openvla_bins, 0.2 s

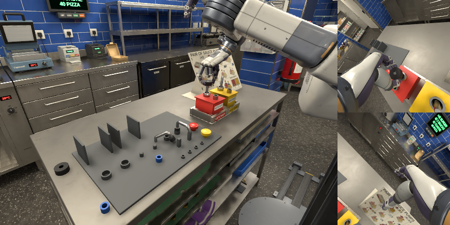R 136 -466 870, 0 89 45, -86 -23 46, 96, tips 15 -12 123, 21 106 124, 4 106 125, -13 107 122, -28 104 102. L 179 -143 823, 0 89 45, 97 -11 23, 34, tips 15 -22 124, 24 -71 125, 6 -70 125, -10 -43 56, -22 -42 51. Base. Camera 421, 0 -89 -45

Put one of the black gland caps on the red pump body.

128 128 128 128 128 128 255 128 128 128 128 128 128 128 128 128 128 128 128 128 128 128 129 132 130 128 128 128 51 128 128 128 128 128 128 128 128 128 128 128 128 128 128 128 128 128 128
